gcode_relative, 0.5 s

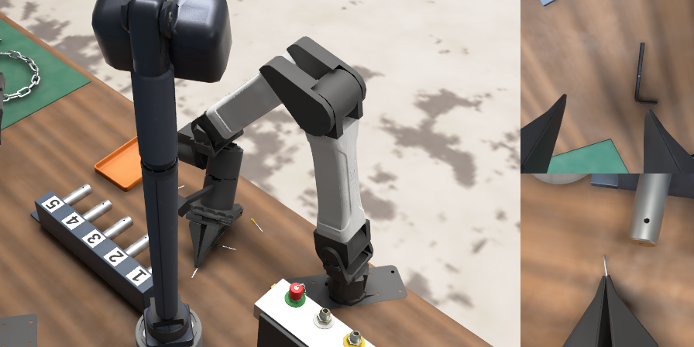R 148 -65 14, -46 25 -85, 52 86 -3, 1. L 398 293 109, -4 -6 -100, -3 100 -6, 75. Camera -608 19 976, 69 -17 -70, -19 -98 4

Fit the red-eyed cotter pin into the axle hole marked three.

T1 G91 G1 X1.1 Y0.6 Z17.1 A0.0 B-0.2 C0.0 S0.0
